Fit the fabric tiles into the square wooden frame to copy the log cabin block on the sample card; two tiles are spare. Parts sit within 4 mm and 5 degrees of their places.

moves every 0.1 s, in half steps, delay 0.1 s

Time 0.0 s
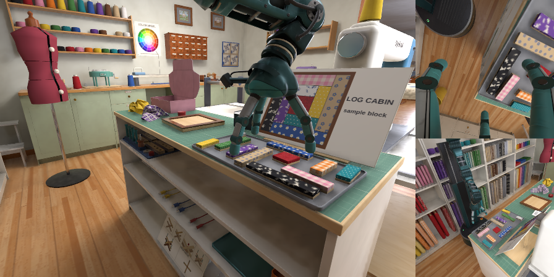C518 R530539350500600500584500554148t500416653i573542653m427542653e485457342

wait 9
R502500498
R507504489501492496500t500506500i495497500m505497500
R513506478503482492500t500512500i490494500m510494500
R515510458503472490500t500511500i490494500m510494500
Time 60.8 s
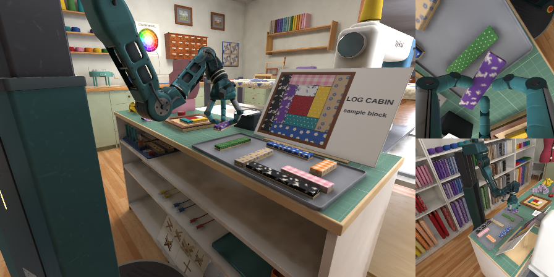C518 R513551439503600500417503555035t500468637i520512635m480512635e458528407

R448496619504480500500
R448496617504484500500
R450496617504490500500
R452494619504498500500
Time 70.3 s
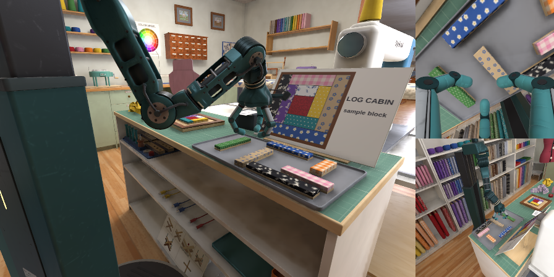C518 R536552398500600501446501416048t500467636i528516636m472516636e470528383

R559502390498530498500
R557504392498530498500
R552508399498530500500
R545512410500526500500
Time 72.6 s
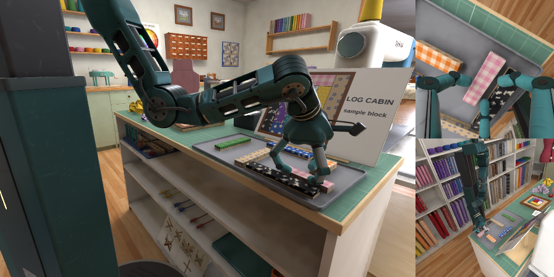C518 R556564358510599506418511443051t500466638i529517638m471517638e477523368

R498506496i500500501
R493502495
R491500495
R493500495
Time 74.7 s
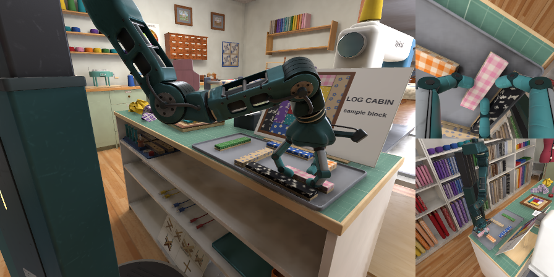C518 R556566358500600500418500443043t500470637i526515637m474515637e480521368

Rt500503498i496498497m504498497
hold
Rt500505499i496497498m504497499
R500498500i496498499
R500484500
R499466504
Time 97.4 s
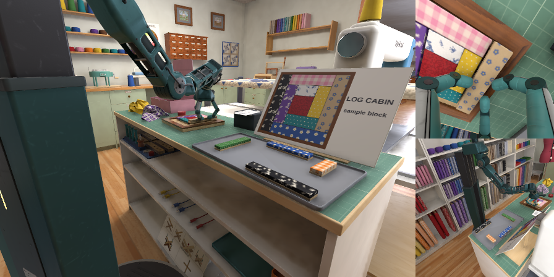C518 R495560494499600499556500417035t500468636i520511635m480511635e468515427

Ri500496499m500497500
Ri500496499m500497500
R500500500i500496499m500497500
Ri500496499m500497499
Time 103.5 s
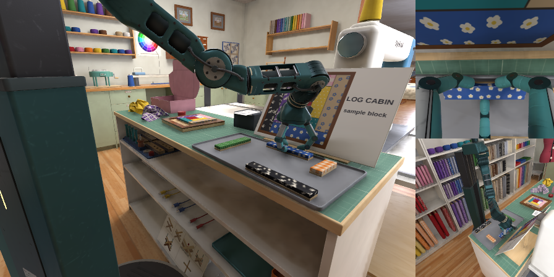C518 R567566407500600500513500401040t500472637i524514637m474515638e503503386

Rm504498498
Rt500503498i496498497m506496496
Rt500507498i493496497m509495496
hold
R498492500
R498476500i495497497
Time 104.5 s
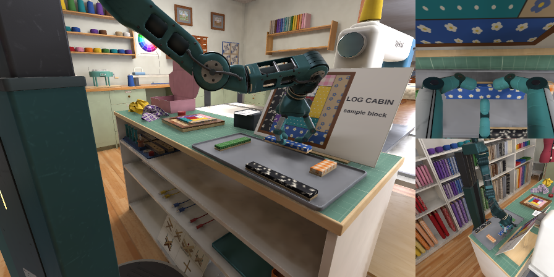C518 R565559409500600500513500401037t500475636i521512635m474515638e501505387

R415474575
R409486580
R409494582500502500500
R409498582
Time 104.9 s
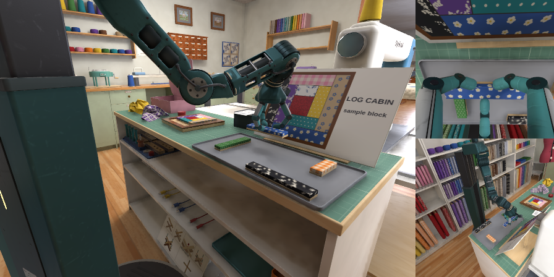C518 R549552423500600500512500401036t500475636i521512635m474515638e490515393

R407500582
R409500580
R409500580500502502500
R409500580
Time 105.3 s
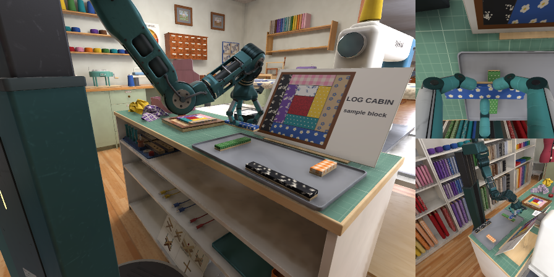C518 R530552440501600500511499401036t500475636i521512635m474515638e477523400

R409500582502502502500
R409498582
R409498580
R409498580500502500500
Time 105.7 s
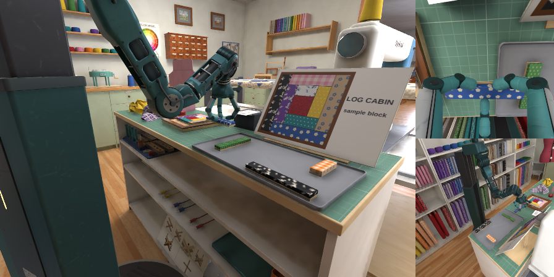C518 R511552457500600500509500400036t500475636i521512635m474515638e467526405

R409500580
R409498582
R407500582502502502500
R409500582
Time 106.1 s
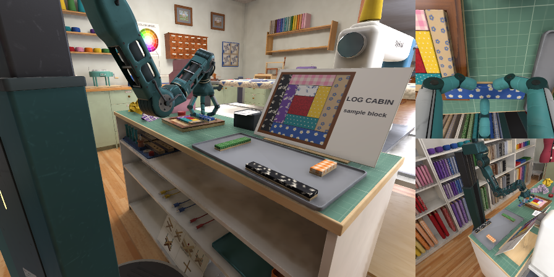C518 R492552474500600499509499400036t500475636i521512635m474515638e459527411

R415504577
R420508570
R433512559
R449518545502502500500
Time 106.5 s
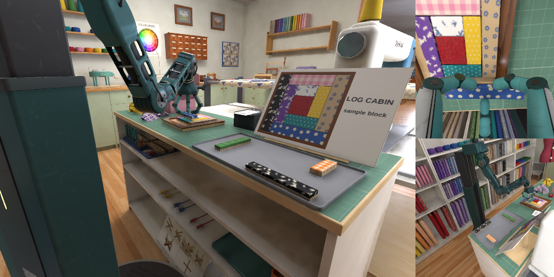C518 R475553490500600500508500400036t500475636i521512635m474515638e452525419

R467520528
R484516514
R495508505
R498504500
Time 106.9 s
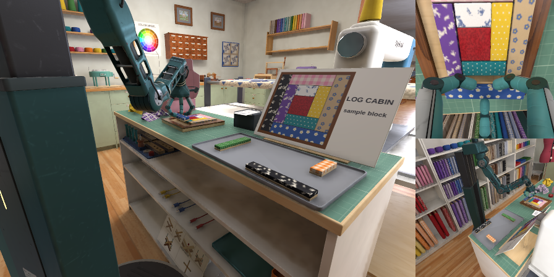C518 R467556497500600500507500400036t500475636i521512635m474515638e449524422

hold
R500500500
hold
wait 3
R500500500
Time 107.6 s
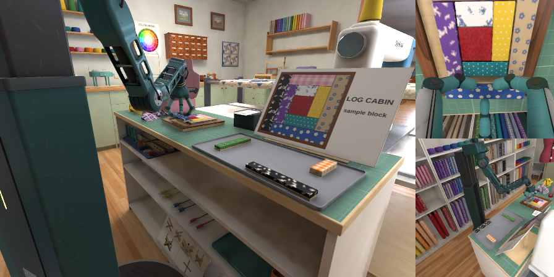C518 R467557497500600501507501400036t500475636i521512635m474515638e449524421

R500502500
R502506500
R502508500500502502500
R502508500
R502510500
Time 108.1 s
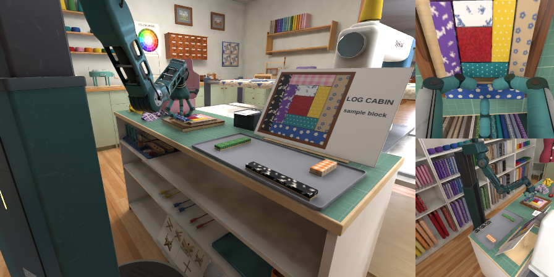C518 R467558497499600501506501400036t500475636i521512635m474515638e449525421

R502512500
R504510501
R504508503
R504506503
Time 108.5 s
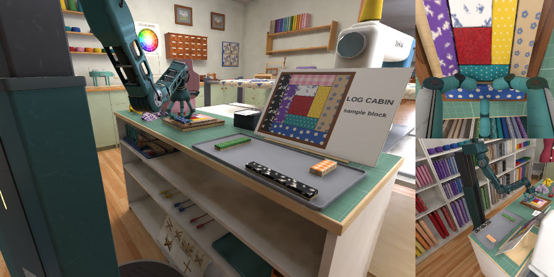C518 R468560498499600501506501400036t500475636i521512635m474515638e449525421

R502506502
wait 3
Rm509495495
Rt500499499i500500499m506497496
Rt500495501i504502501m501499498
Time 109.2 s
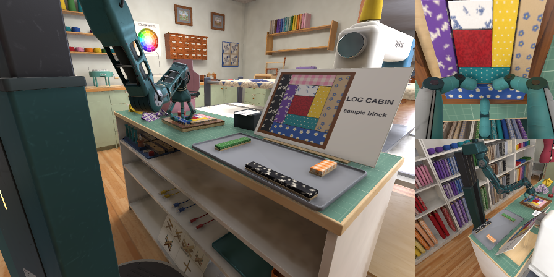C518 R468561498499600501506501400036t500475636i521512635m474515638e449525421

Rt500493501i507504501m499501498
Rt500493501m498501499
Rt500496500
R500496498t500499500
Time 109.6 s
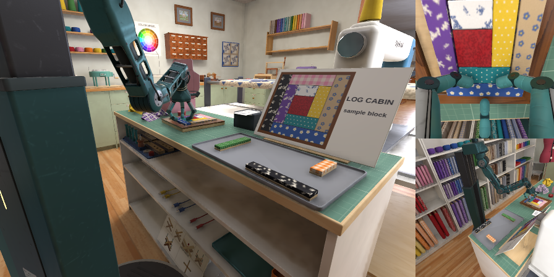C518 R468561498499600501506501400046t500468636i527516636m473516636e449525421

R501482496
R508468485500502500500
R520462463502508500500
R533466438500512500500
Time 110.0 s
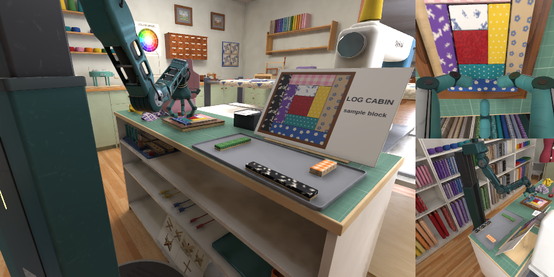C518 R469557496499600501505501400048t500468636i528516636m472516636e450525421

R546476414498516500500
R556484398498520500500
R559494392498522500500
R559498392498520500500
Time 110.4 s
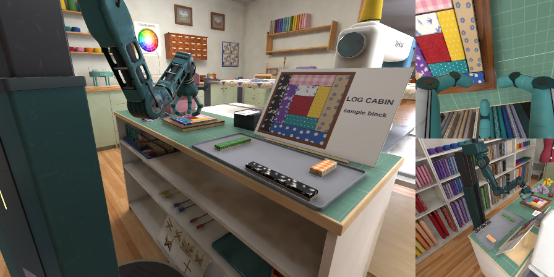C518 R479552477499600502492502400048t500468636i528516636m472516636e451529411

R557502392498520500500
R559502392498520500500
R559502392498520498500
R559500390498522498500
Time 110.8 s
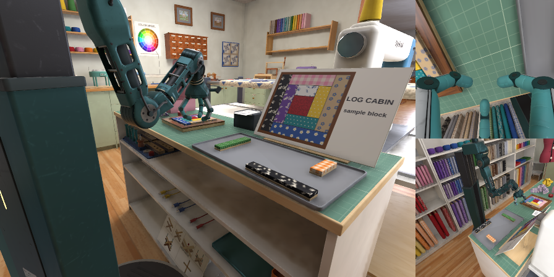C518 R491552455499600502478501403048t500468636i528516636m472516636e450532399

R557502390498522500500
R559502392498520500500
R559502392498520498500
R559500392498520498500
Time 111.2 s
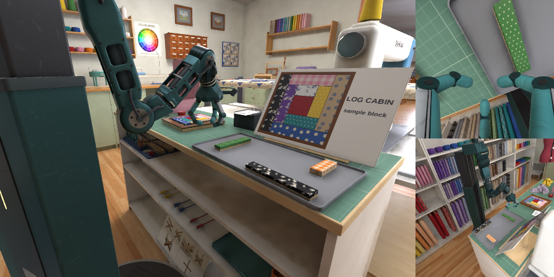C518 R502552432499600502463501407048t500468636i528516636m472516636e449533390

R559500390498520500500
R561500390498520500500
R559502390498522500500
R559502392496522499500
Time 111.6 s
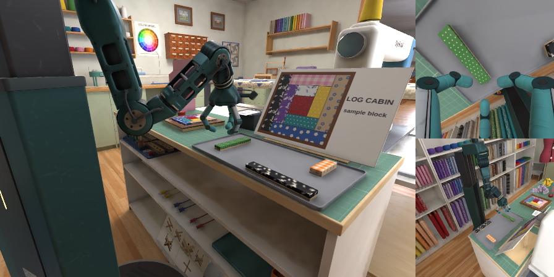C518 R514552409499600502450501413048t500468636i528516636m472516636e452533386

R559500392496520499500
R559500392498520498500
R559500392498520500500
R559500392498522500500
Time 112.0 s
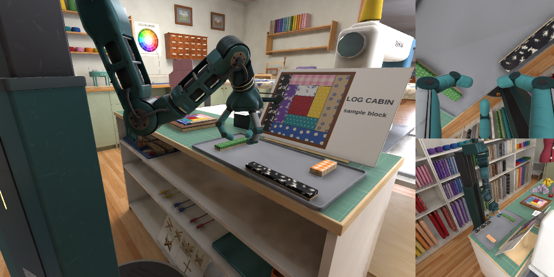C518 R526553387500600501438501422048t500468636i528516636m472516636e459531381

R559502392498522498500
R558504394498520498500
R553510403498518498500
R546516418500516498500
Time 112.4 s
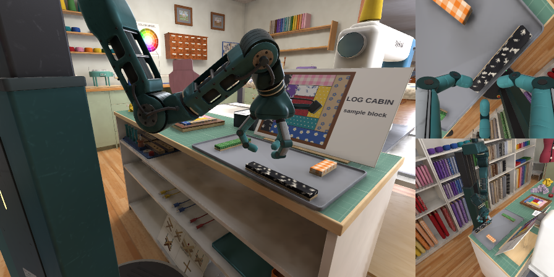C518 R538553364500600501427500432048t500468636i528516636m472516636e469527372

R533524438500512500500
R523528459498508500500
R511524478498504498500
R507514491
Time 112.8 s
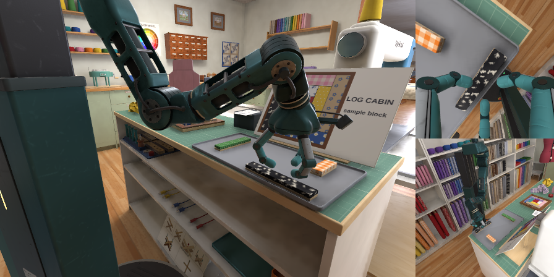C518 R544558352499600501422500438048t500468636i528516636m472516636e474524366

R502506498
hold
hold
hold
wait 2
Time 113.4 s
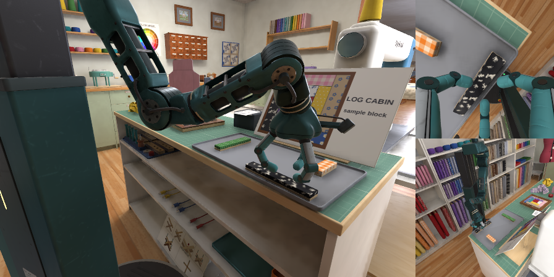C518 R545560352500600500421501438048t500468636i528516636m472516636e474524366

hold
R493502507500502500500t500498502i501501502m499501502
R486506516500504500500
R479512525498506500500
R475516529498508502500
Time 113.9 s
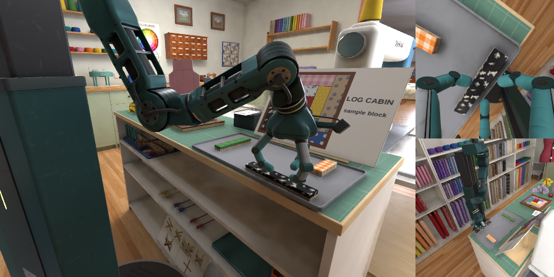C518 R543560354500600500420501440051t500466638i529517638m471517638e472525367

R479520523
R488524514500504500500
R495522505
R500514502
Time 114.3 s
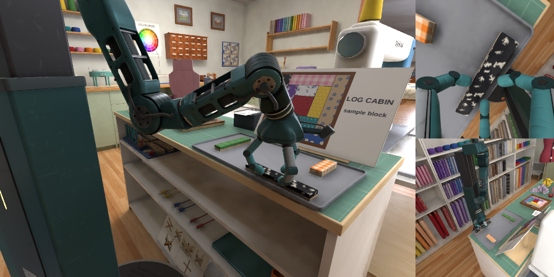C518 R539565358500600500418500443051t500466638i529517638m471517638e467528371

R500508500
hold
hold
hold
Rt500506498i495497498m505497498
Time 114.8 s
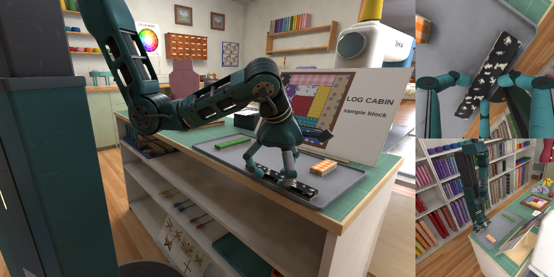C518 R539566358500600500418500443051t500466638i529517638m471517638e466528371

Ri491495498
Ri496498499
Rt500497501i496498500m505497500
Ri500500499
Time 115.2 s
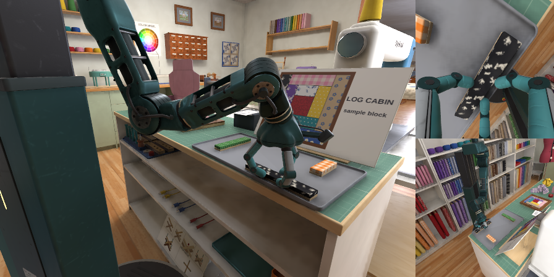C518 R539566358500600500418500443042t500470637i525514637m475515637e466528371

Rm504497500
Rt500502499i497498498m501499498
Rt500504498i494497497m503498497
Rt500505498m503498497
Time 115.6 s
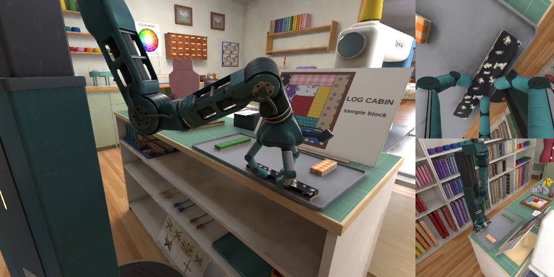C518 R539566358500600500418500443039t500468638i523513636m478513636e466528371

Rt500505497i495497498m504498498
hold
hold
R500490500
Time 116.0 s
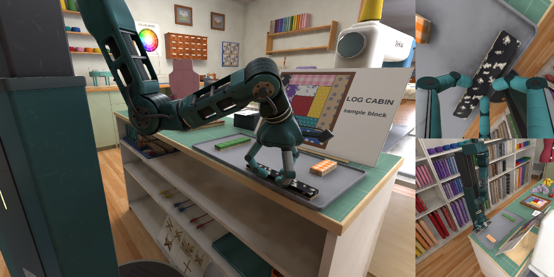C518 R539566358500600500418500443036t500468637i521512635m479512635e466528371

R498474500
R495456511500496500500
R488444530500492500500
R475444559500484500500
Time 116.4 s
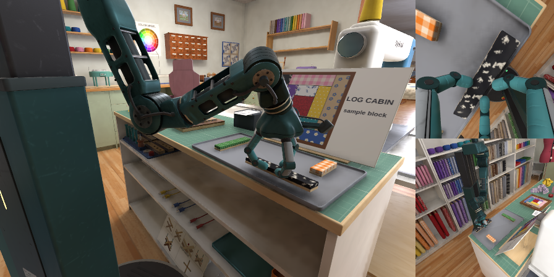C518 R538560359500600500419500441035t500468637i520512635m480512635e467528371

R461458591500476500500
R451474611500470502500
R448488619500468502500
R450496619502468502500
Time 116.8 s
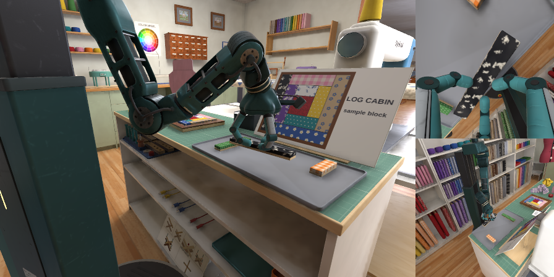C518 R530552378500600499431500428035t500468637i520512635m480512635e464530376

R448500619502468502500
R450500617502468502500
R450500619502470500500
R448500619502468500500
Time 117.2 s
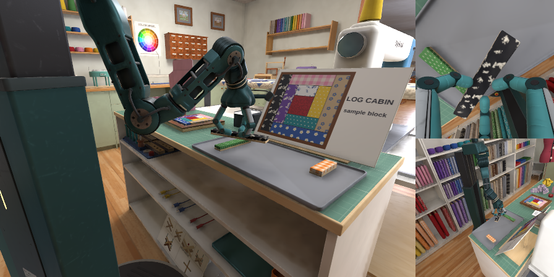C518 R520552403500600499449499414035t500468637i520512635m480512635e458532384

R448500619502468500500
R450500619502468502500
R450500619502468502500
R450500621502468502500
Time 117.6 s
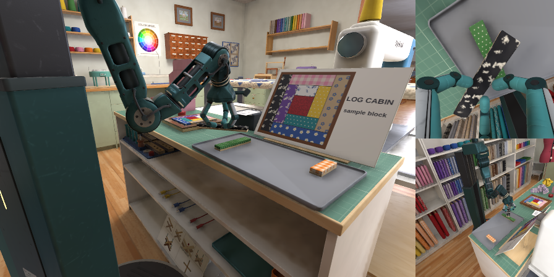C518 R510552428500600499469499405035t500468637i520511635m480512635e455532390

R450500621502468500500
R450500621502468500500
R448500621502468500500
R448498621502468502500
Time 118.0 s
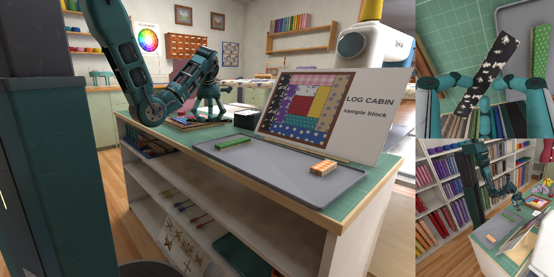C518 R499552453500600499492499400035t500468637i520511635m480512635e456531398

R450498621502468502500
R450500621502468500500
R450500621502468500500
R450498621502468500500
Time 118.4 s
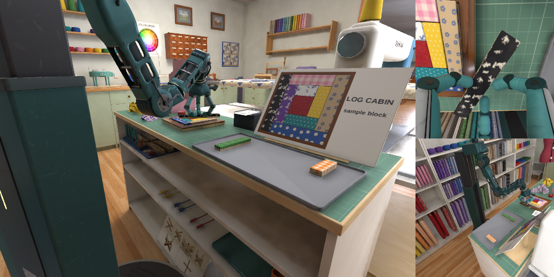C518 R489552477500600499515499401035t500468637i520511635m480512635e458527411

R450498621502468502500
R450500621502468502500
R450500621502468500500
R454504615504470500500
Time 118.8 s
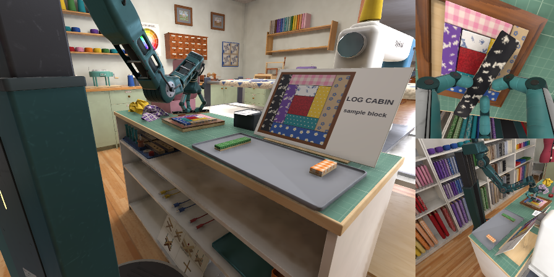C518 R479552502500600499537499407035t500468637i520511635m480512635e459518428

R458508604504474500500
R466514583502478500500
R477518559502484500500
R488518536
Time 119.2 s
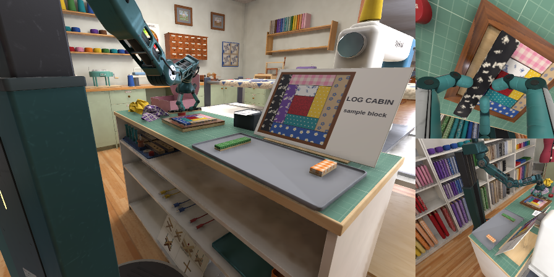C518 R470554521500600499553499415035t500468637i520511635m480512635e458505444

R494514519504496501500
R499508508
hold
hold
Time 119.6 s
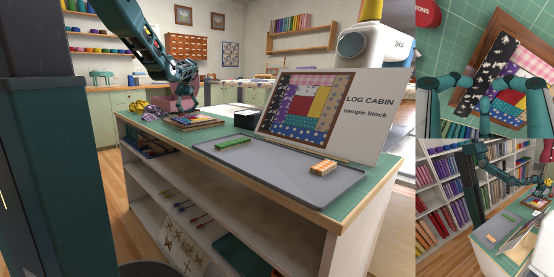C518 R469557525500600500556500417035t500468637i520511635m480512635e458501448

hold
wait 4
R500500500
R500502500
R502504500
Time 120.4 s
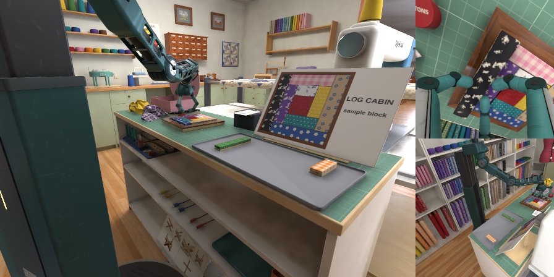C518 R469557525500600500556501417035t500468637i520511635m480512635e458501448

R502506500500500498500
R502508498
R500512498
R501512496
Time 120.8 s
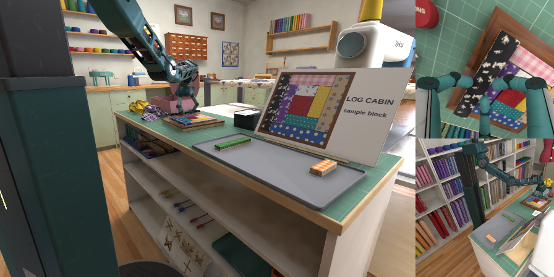C518 R470559525501600500556500417035t500468637i520511635m480512635e458501448

R503510496
R505508495
R503506496
R502506498
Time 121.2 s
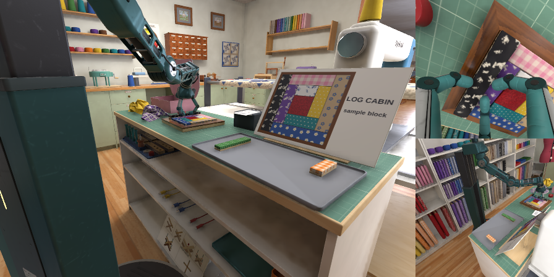C518 R470561524501600500556500417035t500468637i520511635m480512635e458502447

hold
Rt500505497i498498499m501498499
Ri498498499m501498499
Ri498498499m501498499
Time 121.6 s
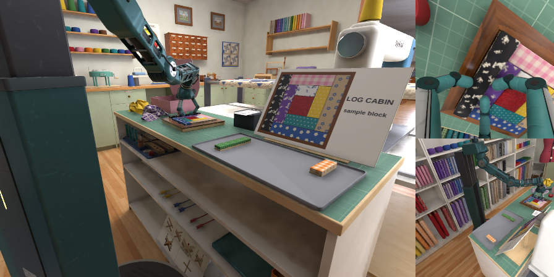C518 R470562524501600500556500417035t500468637i520511635m480512635e458502447

Rt500504498i498498499m501498499
Rt500501500i500499500m500499500
R500498500t500499501i501500500m499500500
Rt500499502i502501500m498501500
Rt500497504i503502500m497502500
